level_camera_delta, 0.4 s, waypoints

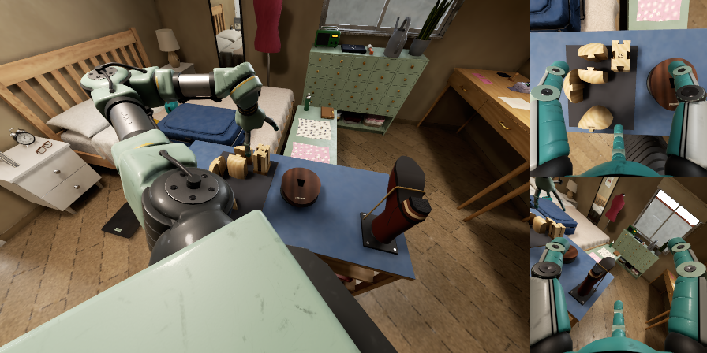R 461 198 12, -11 7 99, 99 -6 12, 142, tips 0 -82 147, 71 41 147, -71 41 147. L -40 389 545, 6 90 42, 96 -17 21, 142, tips 0 82 147, 71 -41 147, -71 -41 147. Base. Head 58 49. Camera 687, 0 76 66, 100 0 0

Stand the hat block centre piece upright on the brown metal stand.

R500500500 L504549536477500504475t500484500i485509501m515509501 B500500500
